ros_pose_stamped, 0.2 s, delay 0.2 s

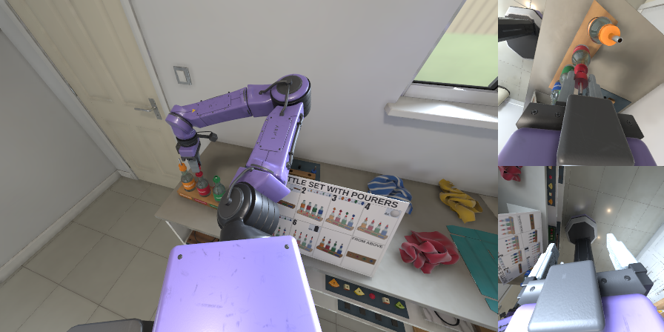R 483 -73 433, 0 0 -100, 0 -100 0, 94. L -113 565 221, 0 0 -100, 8 100 0, 26. Base. Head 85 46. Camera 57 81 703, 6 70 -72, 100 -9 0
right_pose: {position: {x: 0.4833, y: -0.0731, z: 0.4327}, orientation: {x: -1.000, y: 0.001, z: 0.000, w: 0.000}}
right_gripper: {position: 0.0940}
left_pose: {position: {x: -0.1129, y: 0.5653, z: 0.2211}, orientation: {x: -0.040, y: -0.999, z: 0.001, w: 0.001}}
left_gripper: {position: 0.0255}
base: {forward: 0.0000, left: 0.0000, turn_left: 0.000}
head: {pan: 1.483, tilt: 0.798}

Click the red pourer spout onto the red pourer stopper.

right_pose: {position: {x: 0.4834, y: -0.0729, z: 0.4327}, orientation: {x: -1.000, y: 0.001, z: 0.000, w: 0.000}}
left_pose: {position: {x: -0.1136, y: 0.5657, z: 0.2137}, orientation: {x: -0.041, y: -0.999, z: 0.002, w: 0.000}}
left_gripper: {position: 0.0000}
base: {forward: 0.0001, left: -0.0001, turn_left: 0.000}
head: {pan: 1.481, tilt: 0.798}
